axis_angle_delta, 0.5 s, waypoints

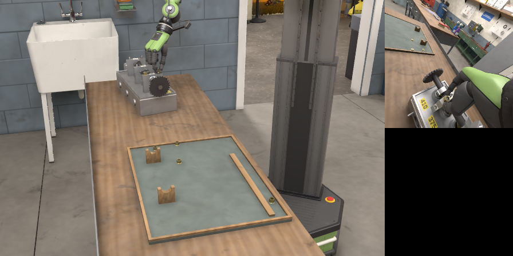R 418 -497 1019, 2 0 -100, 96 -27 2, 9, tips 14 30 124, 18 62 125, 7 45 69, -11 42 62. Base. Camera 1938 241 1562, -84 -33 -43, -36 93 -1

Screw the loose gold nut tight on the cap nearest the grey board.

position: 0.0 0.0 0.0; rotation: 0.12 0.99 -0.08 0.1; gripper: 0.0; thumb: -0.3 1.4 -0.1; index: 0.4 -1.4 -0.2; middle: 0.0 -0.1 -0.1; ring: 0.0 0.0 0.0
base: 0.0 0.0 0.0
